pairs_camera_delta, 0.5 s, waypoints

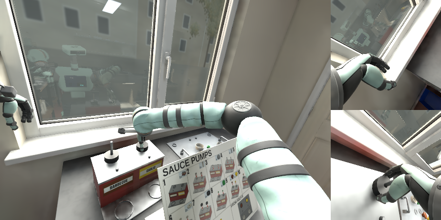R -110 162 589, -11 93 34, -4 -35 94, 46, tips 6 11 104, 21 68 105, 7 71 105. L -449 39 397, -11 93 34, 26 36 -89, 34, tips 13 -16 105, 20 -62 105, 5 -63 105. Base. Head -32 10. Camera 519, 11 -93 -34

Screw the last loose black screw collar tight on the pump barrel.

R: position x=+2 y=+0 z=+0 rotation rx=-0.3 ry=+5.3 rz=+1.9 grip=-15 thumb thumb_x=+13 thumb_y=+20 thumb_z=-3 index index_x=-2 index_y=-8 index_z=-1 middle middle_x=-2 middle_y=-12 middle_z=-2 | L: position x=+2 y=+0 z=+0 rotation rx=+0.0 ry=+0.0 rz=+0.1 grip=+1 thumb thumb_x=+0 thumb_y=+0 thumb_z=+0 index index_x=+0 index_y=+0 index_z=+0 middle middle_x=+0 middle_y=+1 middle_z=+0 | base forward=+0 left=+0 turn_left=+0.0 | head pan=+0.1 tilt=+0.0
